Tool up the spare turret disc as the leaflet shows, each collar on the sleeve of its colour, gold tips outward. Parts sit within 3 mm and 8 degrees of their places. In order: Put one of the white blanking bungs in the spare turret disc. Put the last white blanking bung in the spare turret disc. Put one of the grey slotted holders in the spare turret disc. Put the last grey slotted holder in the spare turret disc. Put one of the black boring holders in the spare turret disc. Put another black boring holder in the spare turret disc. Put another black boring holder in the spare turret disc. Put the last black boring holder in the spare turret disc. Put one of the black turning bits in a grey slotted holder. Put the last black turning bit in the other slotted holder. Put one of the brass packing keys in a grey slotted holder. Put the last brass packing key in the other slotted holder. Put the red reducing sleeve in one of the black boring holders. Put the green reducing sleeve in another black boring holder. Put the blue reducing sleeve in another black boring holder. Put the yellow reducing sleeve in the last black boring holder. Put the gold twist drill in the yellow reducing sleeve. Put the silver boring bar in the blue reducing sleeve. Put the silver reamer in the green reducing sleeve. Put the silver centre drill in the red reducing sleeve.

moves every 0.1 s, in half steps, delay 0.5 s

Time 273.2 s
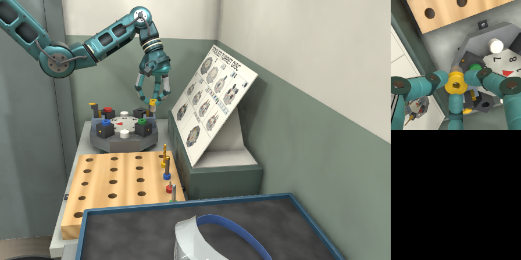C525 R470581486494600506420492560023t500481652i517510652m483510652e405549466

R468548548
R489556518
R498550504
R502534499
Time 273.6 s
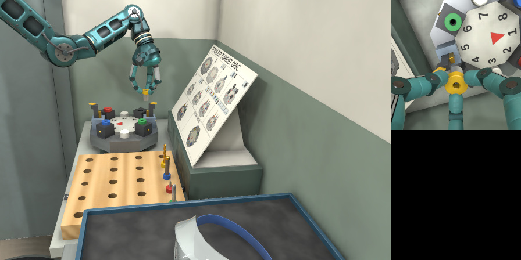C525 R459582516498600502419497559023t500481652i517510652m483510652e401545480

R499516498
hold
hold
hold
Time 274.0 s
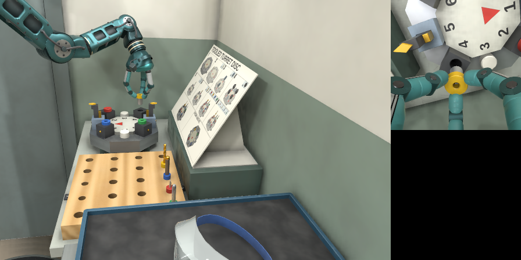C525 R453592526499600500419499558023t500481652i517510652m483510652e396544487

hold
hold
R502498499
hold
